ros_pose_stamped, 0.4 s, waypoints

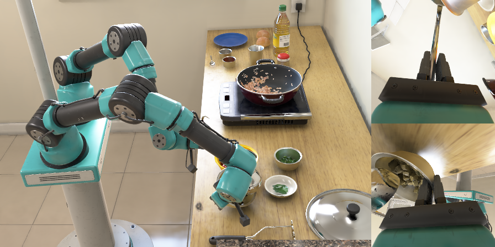R 603 -461 71, -13 59 -80, -80 -54 -27, 8. L 619 -318 184, 92 -38 4, 33 74 -58, 15. Camera 535 -1554 1098, -2 83 -55, 100 -2 -8
right_pose: {position: {x: 0.6030, y: -0.4615, z: 0.0708}, orientation: {x: -0.854, y: 0.411, z: 0.196, w: 0.251}}
right_gripper: {position: 0.0084}
left_pose: {position: {x: 0.6190, y: -0.3175, z: 0.1840}, orientation: {x: -0.080, y: 0.687, z: -0.349, w: 0.633}}
left_gripper: {position: 0.0155}

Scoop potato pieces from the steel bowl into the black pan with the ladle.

right_pose: {position: {x: 0.6029, y: -0.4616, z: 0.0716}, orientation: {x: -0.854, y: 0.410, z: 0.195, w: 0.254}}
right_gripper: {position: 0.0000}
left_pose: {position: {x: 0.6120, y: -0.3199, z: 0.1824}, orientation: {x: -0.063, y: 0.671, z: -0.355, w: 0.648}}
left_gripper: {position: 0.0000}
